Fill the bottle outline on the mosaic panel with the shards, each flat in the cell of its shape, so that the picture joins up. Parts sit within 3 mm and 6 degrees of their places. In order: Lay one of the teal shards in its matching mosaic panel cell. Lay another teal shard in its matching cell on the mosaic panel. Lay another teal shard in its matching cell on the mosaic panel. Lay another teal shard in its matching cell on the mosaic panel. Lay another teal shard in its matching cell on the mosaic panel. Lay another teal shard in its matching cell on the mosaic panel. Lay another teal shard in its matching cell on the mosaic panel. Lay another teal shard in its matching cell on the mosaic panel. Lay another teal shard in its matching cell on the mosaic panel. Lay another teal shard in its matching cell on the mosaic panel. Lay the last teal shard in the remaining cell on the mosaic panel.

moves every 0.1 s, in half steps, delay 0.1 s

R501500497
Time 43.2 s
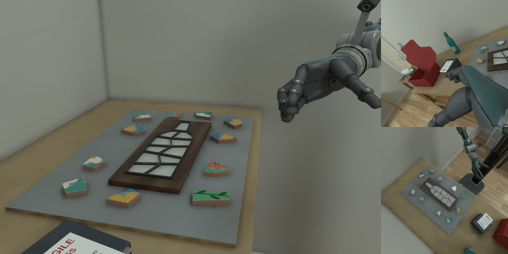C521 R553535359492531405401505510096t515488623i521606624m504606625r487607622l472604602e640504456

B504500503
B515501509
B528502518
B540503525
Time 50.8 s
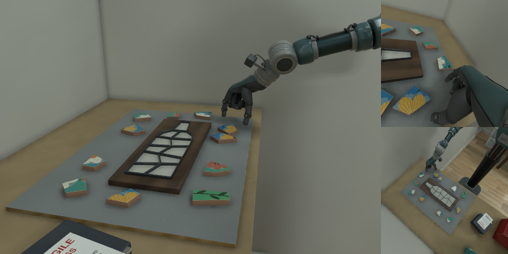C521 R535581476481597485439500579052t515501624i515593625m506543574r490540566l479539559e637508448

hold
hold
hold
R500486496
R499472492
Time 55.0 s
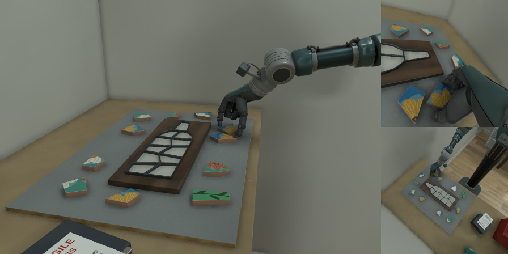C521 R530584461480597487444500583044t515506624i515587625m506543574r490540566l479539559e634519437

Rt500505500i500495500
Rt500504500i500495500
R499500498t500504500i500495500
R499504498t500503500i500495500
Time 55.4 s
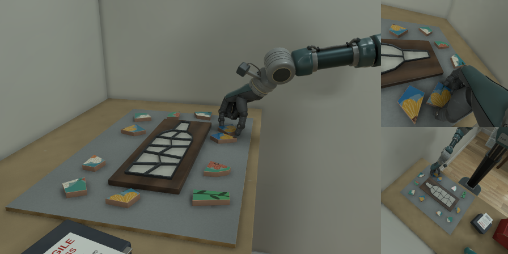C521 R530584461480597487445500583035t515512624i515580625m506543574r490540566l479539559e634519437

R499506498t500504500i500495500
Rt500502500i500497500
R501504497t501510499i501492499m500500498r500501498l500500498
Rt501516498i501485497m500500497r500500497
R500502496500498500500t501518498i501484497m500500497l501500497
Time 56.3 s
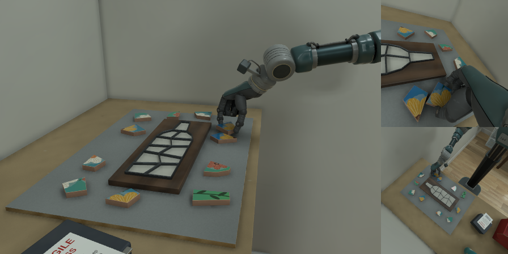C521 R527580457482597484434500575030t515515624i516576625m506543569r491540561l479540555e634515443

R454470435500428500500
R448476426500422500500t501518498i501482497m500500497r499501497l500501498
R447482424498418501500
R449486424498418501500m500500497l500501498
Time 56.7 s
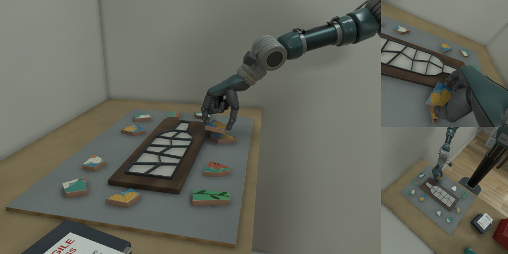C521 R517575442493597477404500529030t515515624i515576625m506543565r490541558l479540553e621503461

R451488427500418500500
R450490425500420500500t501518497m500501498r500501499l500501499e401490523
R447492424501418502500e406520498
R448492420499418503500e402540478
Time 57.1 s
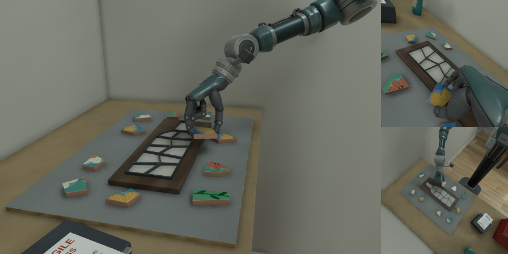C521 R507574427507597477404501471030t515515625i515576625m506544563r490541557l478542551e600500467

R447492418498416501500m500501500r500502499
R449496417498416501500
R449500417499418503500
R452502420501420502500
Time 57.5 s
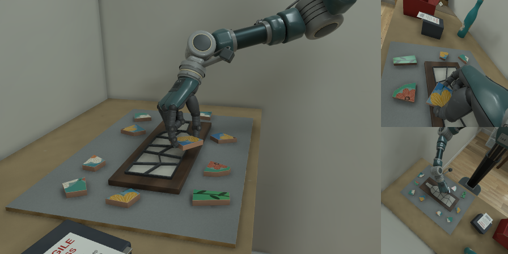C521 R498574413518597483433500426031t515515625i515576625m506545563r490543556l478542551e583507461

R456504425501424502500
R462506434500434500500
R473510451500452500500
R483510470501468502500
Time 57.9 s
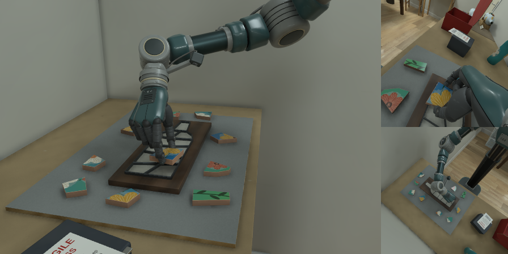C521 R488575398524597493478499402031t515515625i515576625m506545563r490543556l478542551e558511446

R495508487503484501500
Rt500518497
R501500497
hold
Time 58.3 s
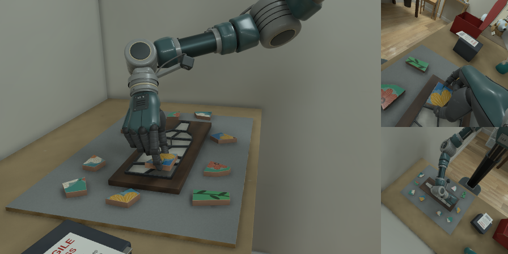C521 R487576396524597497488500401031t514515625i515576625m506545563r490543556l478542551e551510440

hold
R501506497
R504512498
R504516498
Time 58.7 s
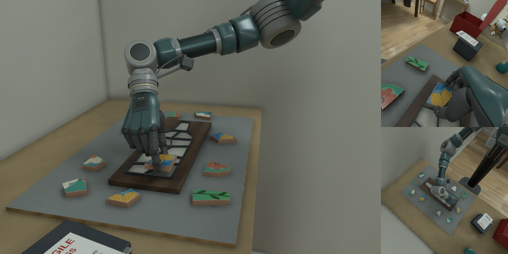C521 R487577396524597497488500401031t514515624i515576625m506545563r490543556l478542551e551510440

R502514499
R501508497
R501504497
hold
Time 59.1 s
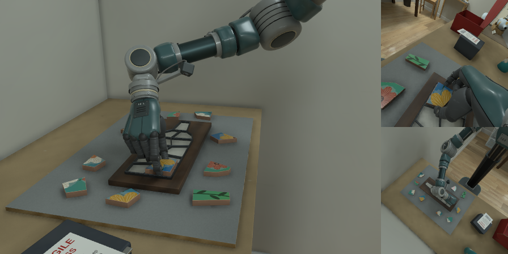C521 R487580396524597497488500401031t514515624i515576625m506545563r490543556l478542551e550511439

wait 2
Rt500509499i501491499
Rt501500500i500499500
Rt500499500i500501500
Rt500499500i500502500
Rt500499500i500502500
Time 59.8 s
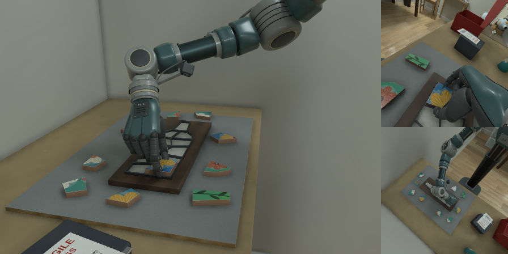C521 R487580396524597497488500401033t515513625i514578626m506545563r490543556l478542551e550511439

Rt500498500i500502500
Rt500495500i500505500m500499504r500498504l501498502
Rt500497500m500500506r500499503l501498503
Rt501499500m500500506r500498507l500498506
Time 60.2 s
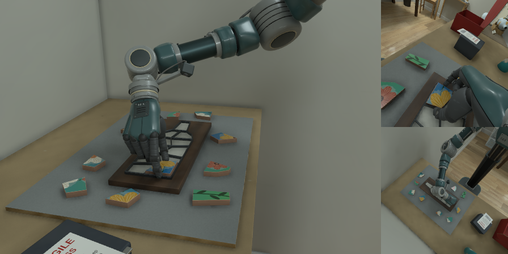C521 R487580396524597497488500401037t514511625i514581626m506545564r490543557l478541552e550511439

Rm500500506l500499505
R501498497m500499505r500500504
R501496497i501500500m500499504r500500502l501500502
R501492497r500500502
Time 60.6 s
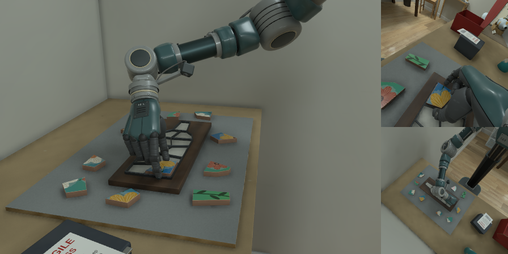C521 R487580396524597497488500401039t515509625i514584626m506544573r490541564l478539558e550511439

R502484499l500500501
R501478497500504500500l500500501
R498474494499512498500
R495476489498528496500
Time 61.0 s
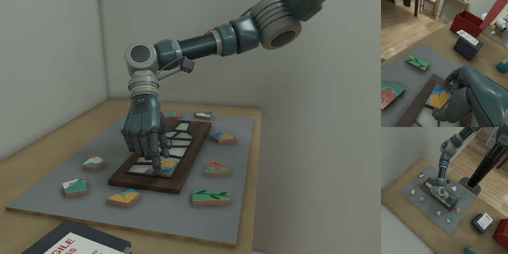C521 R487577396524597497487500401039t515509625i515584626m506544574r490541565l479539559e551511440

R491478482498548496500e526504522
R486484477498564494500e537506526
R484488476498574494500e543512521
R483492475496578495500e547516515
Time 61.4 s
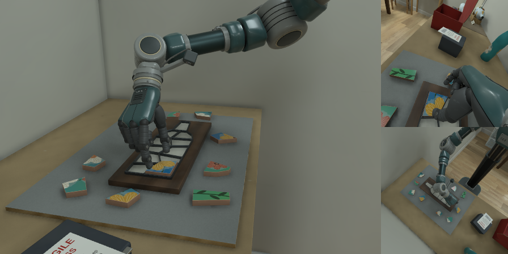C521 R484573392525596486451500413039t515509625i515584626m506544574r490541565l479539560e559512445

R484494472494580496500e546518511
R486498471494580496500e545522503
R486500471494580496500e541530490
R485502469492580497500e542544470
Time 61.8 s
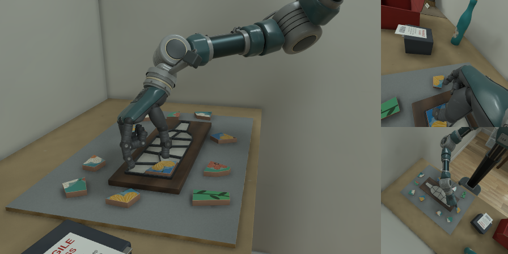C521 R480572386515595471411500455039t515509625i515584626m506544574r490541565l479539560e568517446

R486506467491582499500
R487508469493582499500
R487510469494582500500
R486514471494578500500
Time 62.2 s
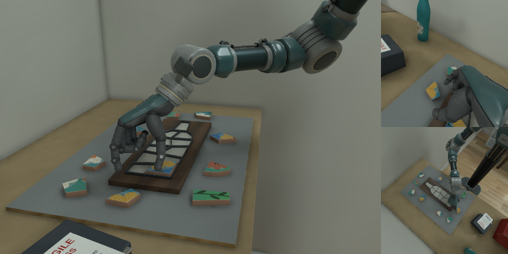C521 R476573380495592462401500512039t515509625i515584626m506544574r490541565l479539560e578530430

R489518474494572502500
R493520479496558502500e510526414
R497522482498540501500e496508458
R498518490500524500500e489502485
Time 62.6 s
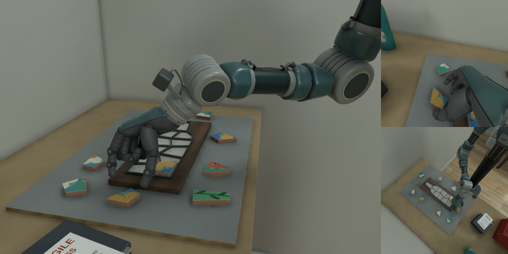C521 R473576375477591464415500552039t515509625i515584626m506544574r490541565l479539560e582537414

hold
hold
hold
hold
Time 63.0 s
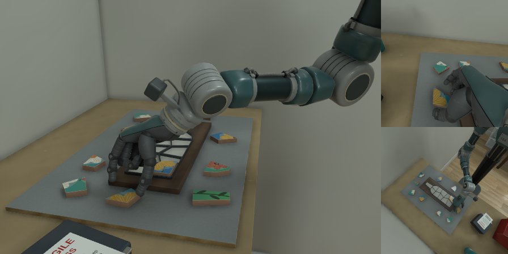C521 R473578374474590466421499561039t515509625i515584626m506544574r490541565l479539560e580537412

hold
R501502497
hold
hold
R501500497
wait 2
R499510498t500504500i500495500
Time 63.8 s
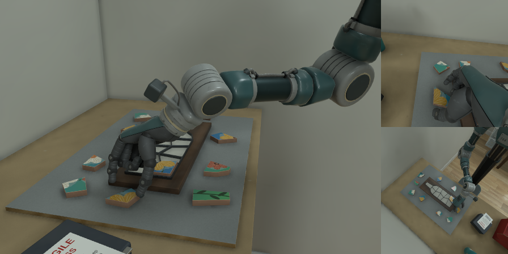C521 R473578374474590466421500561039t515509625i515584626m506544574r490541565l479539560e580537412

R497520499500502500500
R499520498t500504500i500495500
R500514500t500504500i500495500
R502508499i500495500
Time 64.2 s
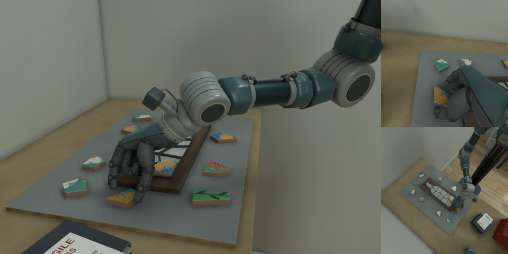C521 R472582374474590467421500561031t515514625i515578626m506544574r490541565l479539560e580537411

R502508499t500504500i500495500
R501508497t500504500i500495500
R501510497t500504500i500495500
R501508497t500504500i500495500
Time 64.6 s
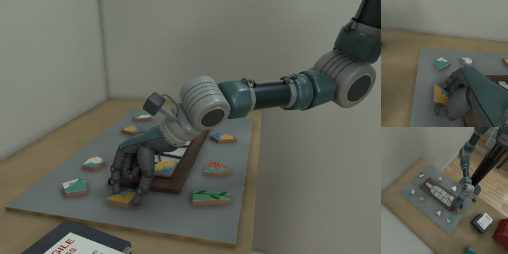C521 R472584374474590467421500562024t515519625i516571626m506544574r490541565l479539560e580537410

R501508497t499505500i499494500
R501506497t499505500i499494500
R502506499t500502499i500498499
Rt500508498i501492497m500500499r500500499l500500499
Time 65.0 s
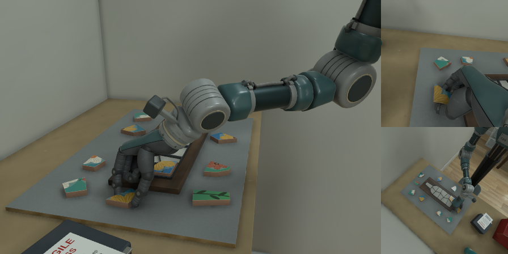C521 R472585374473590466421500561020t515521625i515568626m506543574r490541565l479539560e580537410

R502504499t501515497i502486496m500500497r500500497l501500497
R503490501502504499500t500519496i502484496
R508472508502510499500m500500497r500500497l501501497e500496515
R519458525500526500500t501515497i502486496m500500497r500500497l501500497e503494527
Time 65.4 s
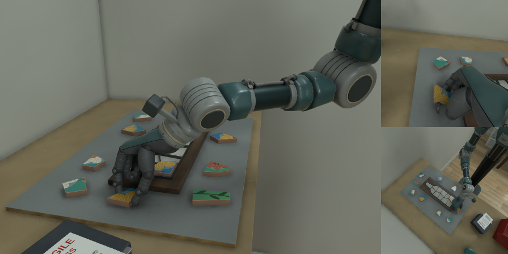C521 R472584375473591467422500563018t515522624i515567625m506544571r490541563l479539557e580537410

R532454547500546500500t501513498i502487497m500500497l500500498e510496524
R541462563500562500500t501511498i501489497m500500497r500500497l500500498e516502508
R547474572500572500500t502513497i502487496m500500497l500500498e513502499
R548486575500576500500t502515497i502486496m500500497r500501497l500501498e508502492
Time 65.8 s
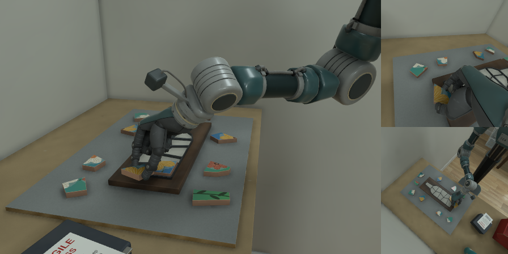C521 R480575388462590481455500590018t515522624i515567625m506544567r490541559l479539554e583537414

R546494574502576499500t502517496i503484496m500500497l500501498e499502492
R541502568502570499500t501518496m500500497e495504483
R535508559502560499500i502484495m500501498r499501499l500501499e496504476
R526514543499544498500i502483495r499501499
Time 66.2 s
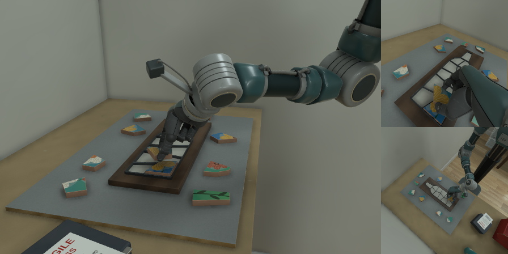C521 R488574404457590502504500600018t515522624i515567625m506544563r490542557l478541552e584538411

R517516525499528498500
R509512511502514499500t501512497i502489497r500501499l500501499
Rt500507498i501493498
hold
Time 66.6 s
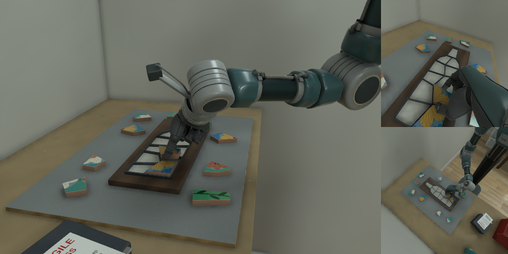C521 R491577408458591508517500599019t515522624i515567625m506545563r490543556l478542551e584538409

Rt501508499l500500501
Rr500500501
R501502502495504498500
R500504504490508496500
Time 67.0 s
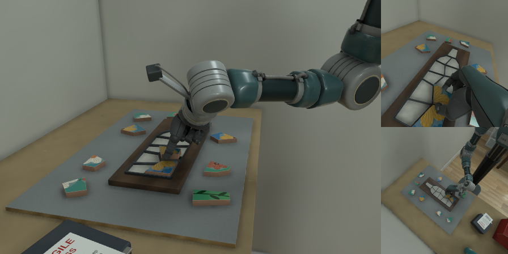C521 R491577408458591507517500599019t515521624i515567625m506545563r490543556l478542551e584538408

R500506504
R501506502
R502504499
Rt500509498i501492498l501500500
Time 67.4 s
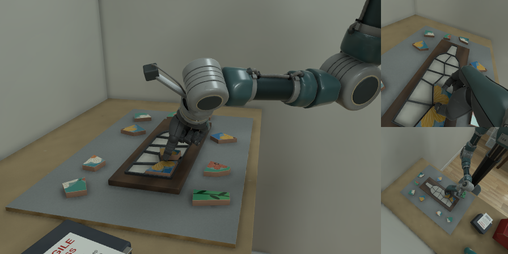C521 R490578409460592505520504598019t515521624i515567625m506545563r490543557l478542552e583538408

Rt500511498i502490498r500500499
Rt500513497i502488497
R502502499t500515497i502487497
Rt500516497i502485496
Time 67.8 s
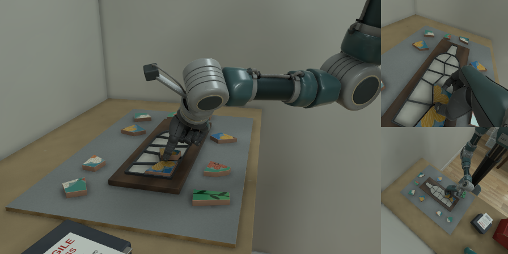C521 R490578409460592505520504598019t516522624i515567625m506545563r490543556l478542551e583538408

Rt500513498i501488497
Rt500504499i500496499
R502502499501500497500t500499500i500501500
Rt500499500i501502500
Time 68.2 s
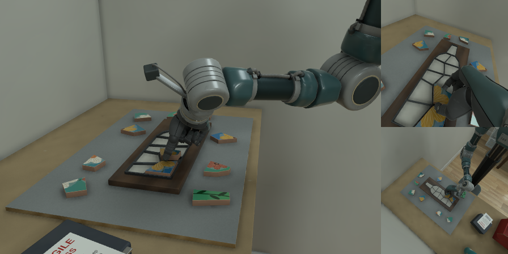C521 R491578409460592505520504598020t516521624i515567625m506545563r490543556l478542551e583538408

Rt500498500i501502500
Rt499497500i500502500
Rt499494500i500507500m500500502r500499501l500499501
Rt499487500i500512500m500499506r500497503l500500503
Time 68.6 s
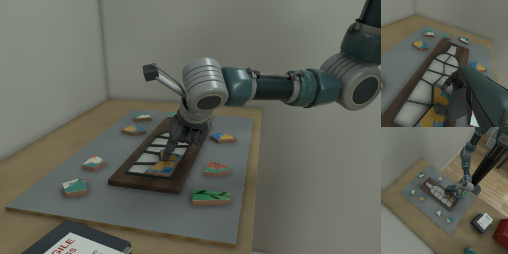C521 R491578409461592505520504598023t516520624i516571625m506545563r490543556l478542551e583538408

Rt499481500i500514500m500500506r500498506l500498505
Rt498482499m500500506r500500505l500499503
Rt498487499m500500505r500500503l501498504
Ri500502500m500499504r500500502
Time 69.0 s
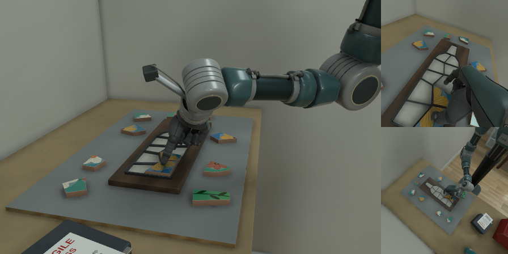C521 R491579409461592505520504598049t515501624i515585625m506544571r490541562l478540556e583538408

Rt500502500r500500502l501499503
R501498497t501508501m500500501r500500502
R501496497t501509501m500500501r500500502
R501488497t500508501r500500502
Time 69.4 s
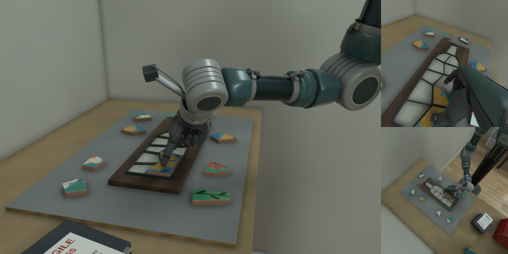C521 R491578409461592505520504598046t515504624i515586625m506543574r490540565l479539559e583538407

R500480500t500504500
R496476512501498502500t500501500
R493478529502496504500
R482482557502494506500e501492545
